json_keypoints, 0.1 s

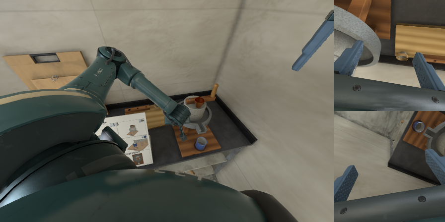R 411 -67 571, 0 0 -100, 0 100 0, 110. L 418 263 189, 42 36 -83, -67 75 -1, 81. Base. Head 39 45. Camera 92 51 654, 55 45 -71, 63 -77 0
{"right": {"points": [410.6, -67.5, 691.3, 410.7, -132.4, 571.2, 410.7, -2.4, 571.4]}, "left": {"points": [367.8, 219.4, 289.3, 384.2, 300.6, 189.0, 451.1, 225.5, 189.6]}, "base": [0.0, 0.0, 0.000], "head": [0.687, 0.786]}

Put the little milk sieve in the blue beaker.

{"right": {"points": [410.9, -67.4, 691.4, 410.9, -132.4, 571.4, 411.0, -2.4, 571.4]}, "left": {"points": [387.2, 268.9, 294.0, 399.5, 351.9, 193.9, 470.8, 277.3, 193.9]}, "base": [0.0, -0.1, 0.000]}
